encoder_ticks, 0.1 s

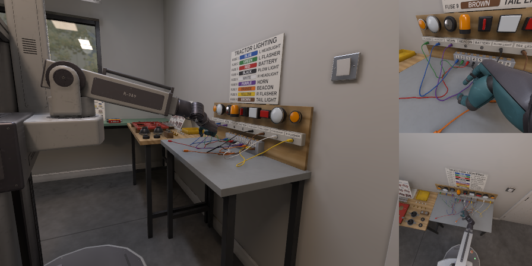R joints 14 76 12 55 -45 -23, 654 6 884, 15 63 -76, 99 -14 8, 10, tips 15 27 122, 15 68 123, 6 36 87, -8 32 78, -19 33 70. Torso joints 633. Base. Camera 20 -864 1074, 56 81 -17, 83 -56 2
2209,2918,12,2675,1534,1783,10,15,27,122,15,68,123,6,36,87,-8,32,78,-19,33,70,633,0,0,2048

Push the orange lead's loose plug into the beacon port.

2228,2909,22,2708,1429,1677,10,15,28,122,15,68,123,6,36,86,-8,31,77,-18,33,70,633,0,0,2048
